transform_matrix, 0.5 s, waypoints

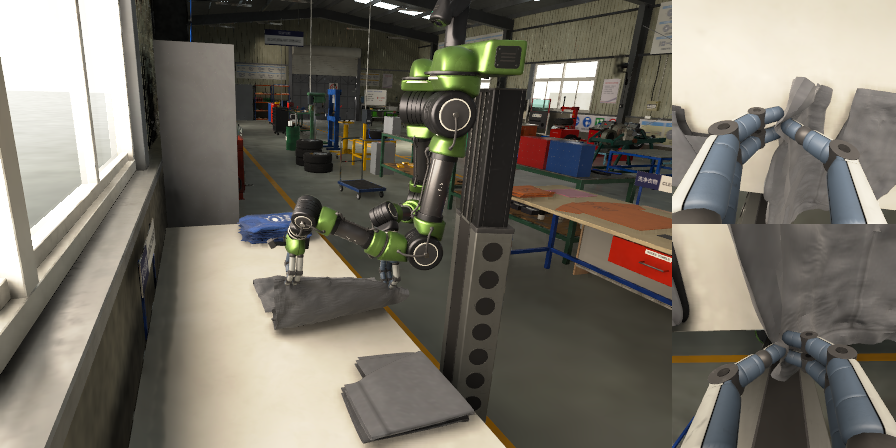R 183 64 138, -1 4 -100, 36 -93 -4, 0, tips 0 -6 142, 12 7 145, -12 6 144. L 500 191 200, 11 8 -99, 36 -93 -3, 0, tips 0 5 141, 12 -9 145, -12 -8 144. Base. Camera 366 1430 746, 0 -96 -28, -100 -1 3
right matrix: 0.934 0.357 -0.011 0.183 0.357 -0.933 0.037 0.064 0.002 -0.038 -0.999 0.138; gripper: 0.000; thumb: 0.000 -0.006 0.142; index: 0.012 0.007 0.145; middle: -0.012 0.006 0.144
left matrix: 0.928 0.355 0.114 0.500 0.348 -0.934 0.079 0.191 0.135 -0.033 -0.990 0.200; gripper: 0.000; thumb: 0.000 0.005 0.141; index: 0.012 -0.009 0.145; middle: -0.012 -0.008 0.144
base: 0.000 0.000 0.000

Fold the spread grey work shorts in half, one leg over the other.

right matrix: 0.934 0.356 -0.026 0.189 0.357 -0.931 0.075 0.043 0.002 -0.080 -0.997 0.162; thumb: 0.000 0.016 0.128; index: 0.012 -0.012 0.135; middle: -0.012 -0.012 0.134
left matrix: 0.922 0.365 0.127 0.511 0.351 -0.928 0.123 0.157 0.163 -0.069 -0.984 0.237; thumb: 0.000 -0.015 0.129; index: 0.012 0.010 0.135; middle: -0.012 0.010 0.135
